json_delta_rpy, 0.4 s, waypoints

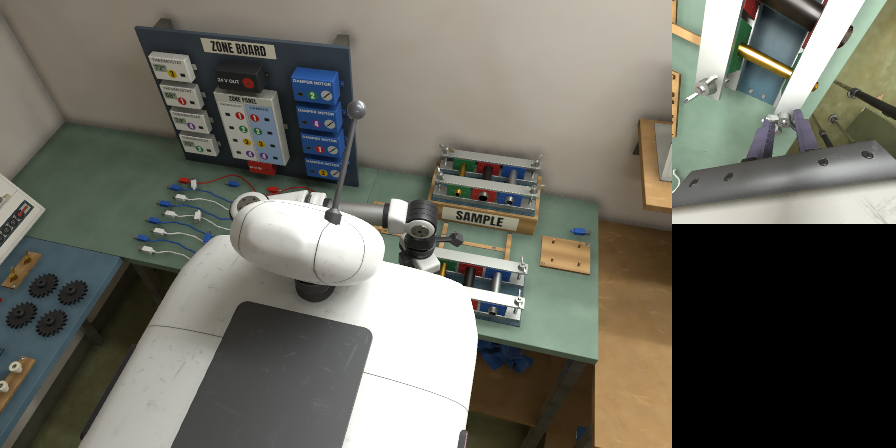R 544 -79 932, 0 0 -100, -78 -63 0, 27. Base. Camera -195 -189 2034, 60 24 -76, 29 -95 -8

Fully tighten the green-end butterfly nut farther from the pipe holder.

{"arm": {"position": {"x": 0.4, "y": -0.9, "z": 1.0}, "rotation": {"roll": -0.1, "pitch": 0.0, "yaw": -4.3}, "grip": 0.50}}
